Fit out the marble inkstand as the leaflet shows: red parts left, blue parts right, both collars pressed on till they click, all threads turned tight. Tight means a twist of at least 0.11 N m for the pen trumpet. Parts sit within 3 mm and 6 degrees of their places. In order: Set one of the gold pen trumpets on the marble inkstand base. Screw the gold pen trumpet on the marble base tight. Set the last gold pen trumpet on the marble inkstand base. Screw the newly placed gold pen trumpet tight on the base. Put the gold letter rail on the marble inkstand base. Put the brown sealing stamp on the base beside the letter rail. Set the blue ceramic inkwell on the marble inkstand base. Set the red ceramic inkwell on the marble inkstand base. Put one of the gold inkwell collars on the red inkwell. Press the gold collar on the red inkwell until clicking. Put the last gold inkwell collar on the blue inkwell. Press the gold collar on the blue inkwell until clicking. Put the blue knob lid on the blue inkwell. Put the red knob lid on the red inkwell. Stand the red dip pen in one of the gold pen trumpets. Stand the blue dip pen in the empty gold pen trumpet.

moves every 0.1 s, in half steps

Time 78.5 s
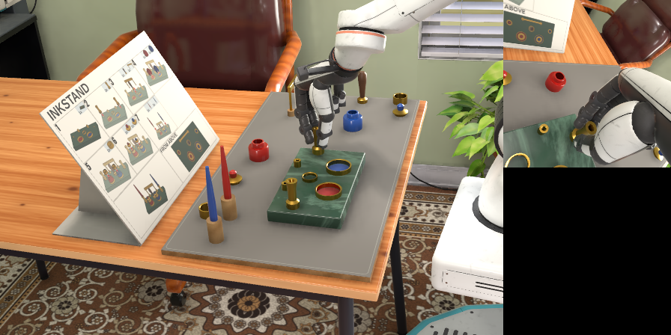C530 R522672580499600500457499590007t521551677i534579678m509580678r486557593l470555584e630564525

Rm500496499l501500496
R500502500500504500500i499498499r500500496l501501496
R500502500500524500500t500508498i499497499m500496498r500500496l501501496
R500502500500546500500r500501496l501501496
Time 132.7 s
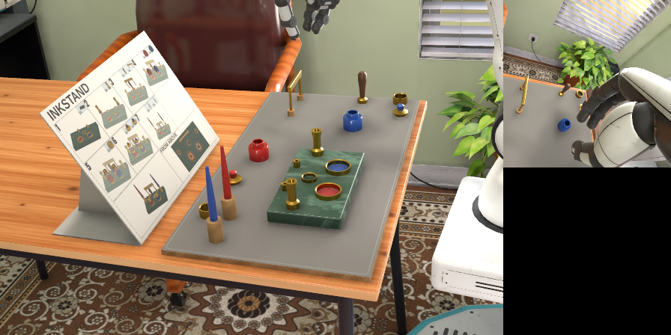C530 R518621607500600498568501573031t521540676i534592678m509592678r486557594l470555585e592565539

R494480576504434503500
R494486576505436504500
R494492576505436504500
R495500574505436504500
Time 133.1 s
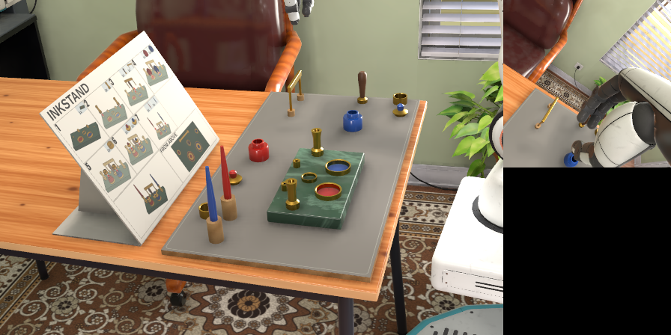C530 R516618624501600498525502597031t521540676i534592678m509592678r486557594l470555585e599563538

R496504575505436504500
R497514573505438504500
R495522569505440504500
R495532560505444504500
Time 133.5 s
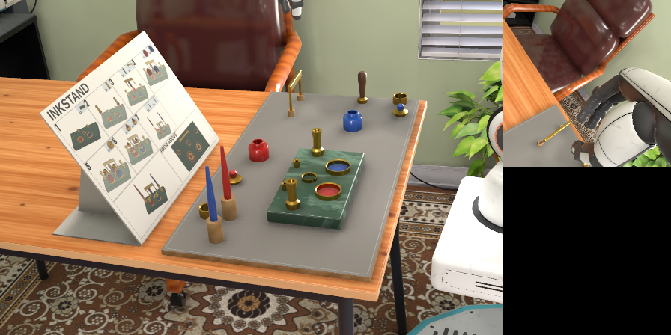C530 R514622639502600498479502598031t521540676i534592678m509592678r486557594l470555585e602563539

R497536552505448504500
R500538541503454505500
R500540532503458505500
R500542525503462505500
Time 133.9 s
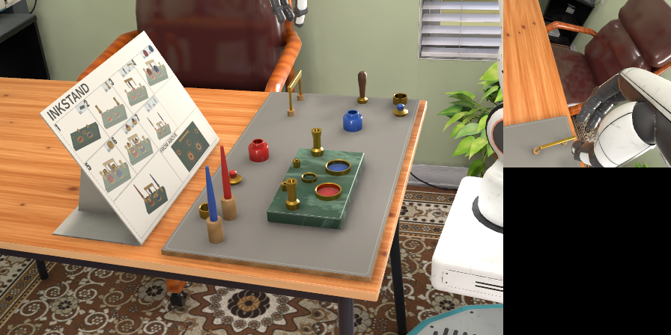C530 R513630648501600499446501584031t521540676i534592678m509592678r486557594l470555585e601564543

R500542521502464503500
R500542516502464503500
R501542513502464503500
R500544512502466503500
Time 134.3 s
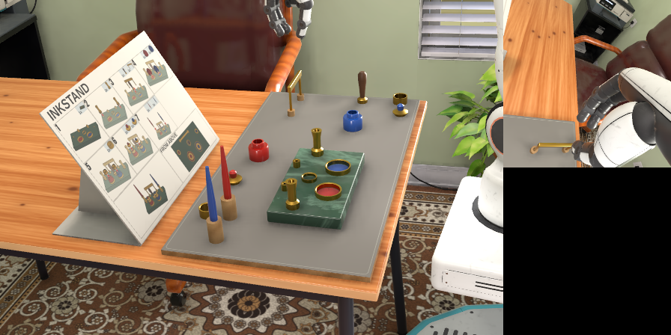C530 R513639651501600500426500567031t521540676i534592678m509592678r486557594l470555585e600565548

R500544509501466502500
R501544506501466502500
R500544504499466503500
R502546503499464503500
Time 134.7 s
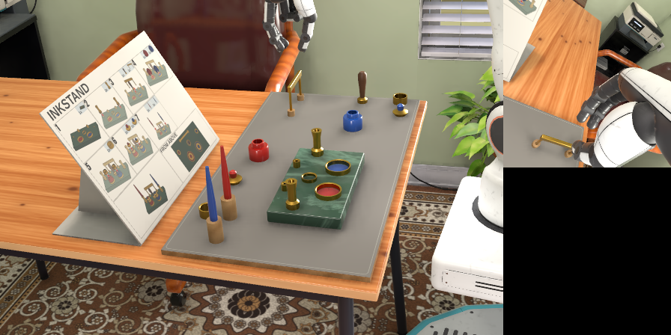C530 R513649653500600501411500545031t521540676i534592678m509592678r486557594l470555585e597566554

R501544502499466503500
R502534499499474503500
R502516499
R502504499
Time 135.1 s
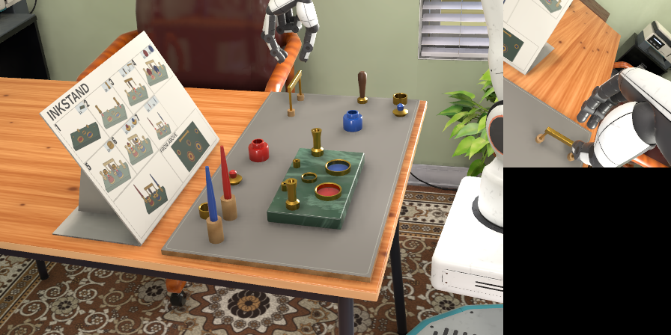C530 R513654653499600500405499530031t521540676i534592678m509592678r486557594l470555585e595569560

hold
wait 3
R503500496
hold
hold
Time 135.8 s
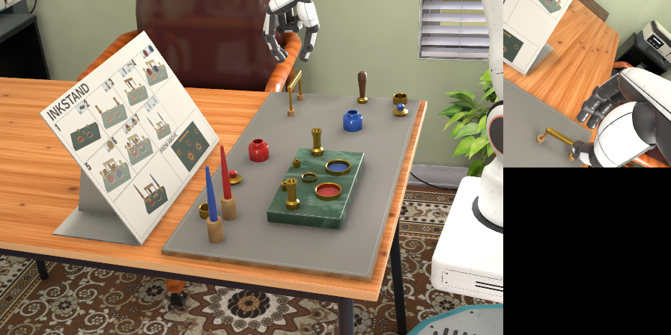C530 R513654653499600500405499531031t521540676i534592678m509592678r486557594l470555585e596568560

R501502497
hold
R501504497t501502500i500498500m500498500
R502512499t501501500i500499500m500499500
R500526500t501509498i499496499m500496499r500501497l500501498
R500544500502498499500t500502500i500499500m500498500r500501500l500501500
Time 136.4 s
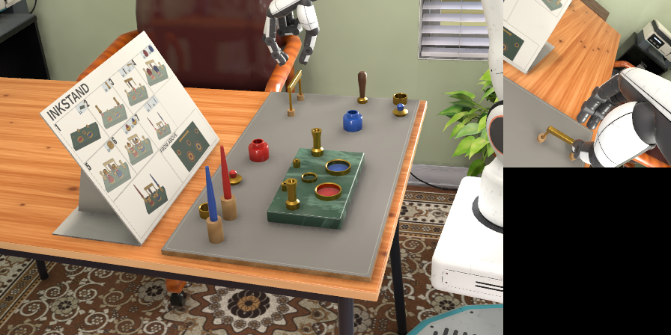C530 R513657653499600500405499531026t522543676i533590678m509591678r486557593l470555584e595569560

R502556499t500506499i500497500m500497499r500500499l500500499
R501552497500500500500t499497502i501501501m500500501r500500502l500500501
R501540497t500502500i500499500m500498500r499500500
R502526499t501511497i499495498m499494498r500501497l501500497
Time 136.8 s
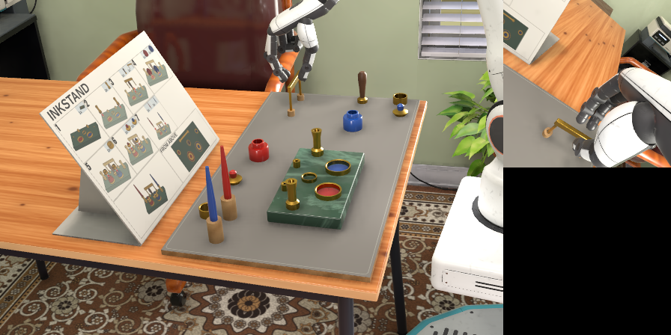C530 R513667653500600500405500530023t521545676i534589678m509589678r486557593l469556584e594570563

R502516499t500499500i500501500m500501500r500500501l501500500
R502508499i500502501r500500501
hold
hold
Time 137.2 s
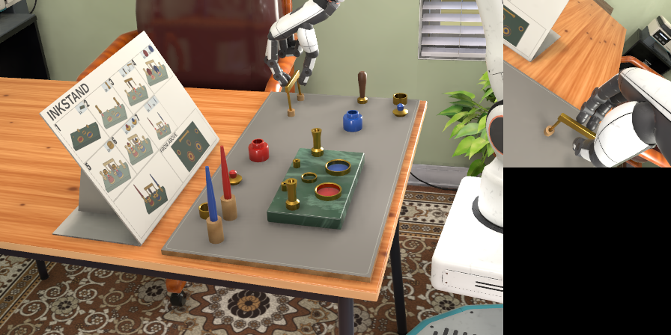C530 R513669653500600500405499530023t521545676i533589678m509589678r486557593l470556584e593570564

hold
Rt500504500i500494499m500496500
hold
Rt500504500i500495500m500495500
Rt500504500i500496500m500495500
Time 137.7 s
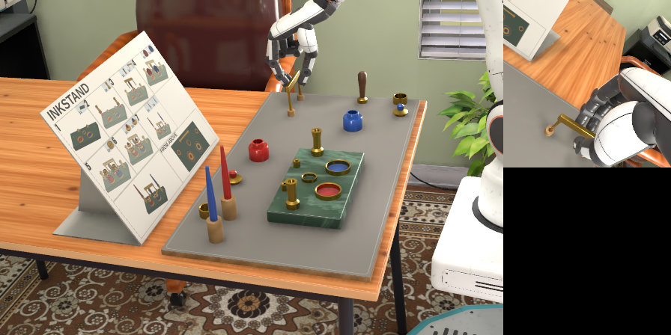C530 R513669653500600500405499530015t521548676i533584678m509585678r486557593l470556584e594570563

Ri500496500m500495500
Rt500503500i500495500m500495500
Rt500504500i500496500m500495500
Rt500504500i500496500m500495500
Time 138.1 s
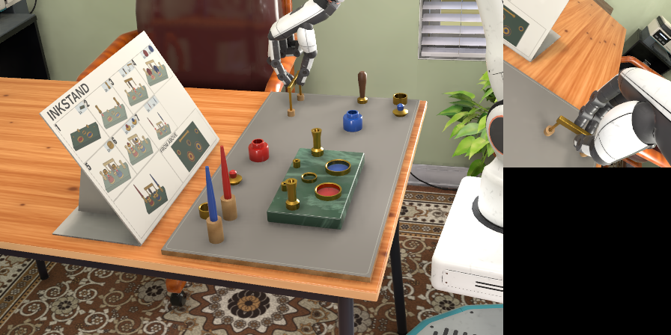C530 R513669653500600500405499530007t521551677i534579678m509579678r486557593l470556584e594570563

Rt500499500m500495500
Rt500503499i500499499m500499499
Rt501508497i499498499m499498498r500500497l500500498
Rt501512497i499497499m499498498r500500496l501500496
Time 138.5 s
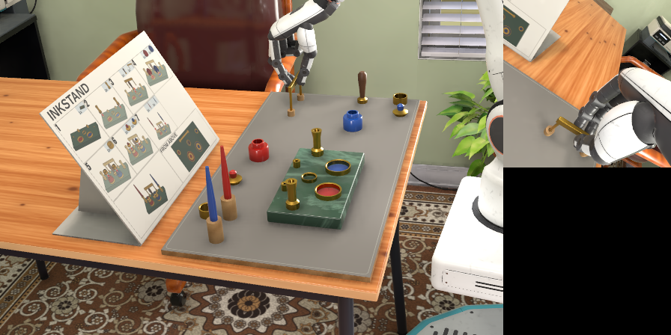C530 R513669653500600500405499530005t521551677i534578678m509578678r486557593l470556584e594570563

R501498497r500500496
R501490497i499495498m500495498r500500496l501501496
R502474499r500500496l501501496
R500450500r500501496
